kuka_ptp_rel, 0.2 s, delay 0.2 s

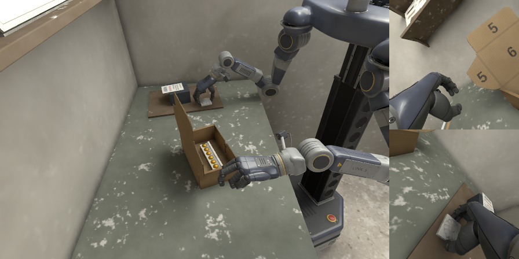R joints 73 22 -50 111 21 -86 -9, 445 -376 887, 1 -9 -100, 99 -11 2, 53, tips 15 12 124, 24 79 125, 6 79 125, -10 40 61, -21 40 55. L joints 69 53 -76 101 41 -33 13, 614 250 1026, 62 -16 -77, -75 19 -64, 25, tips 15 -27 124, 23 -67 125, 7 -67 125, -10 -40 66, -21 -39 59. Torso joints 573. Base. Camera 800 626 1575, -21 -74 -64, -94 34 -9

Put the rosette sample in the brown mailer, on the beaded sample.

R: PTP_REL {A1 -3.78, A2 8.13, A3 3.65, A4 1.37, A5 4.76, A6 -6.92, A7 5.19}
R: GRIP(37.7)
R: SET_thumb({thumb_x -0.8, thumb_y 1.1, thumb_z -0.6})
R: SET_ring({ring_x 0.1, ring_y 0.9, ring_z -1.3})
R: SET_little({little_x -0.4, little_y 0.8, little_z -1.2})
L: PTP_REL {A1 0.05, A2 -0.05, A3 -0.08, A4 -0.08, A5 0.05, A6 0.13, A7 -0.09}
L: GRIP(25.2)
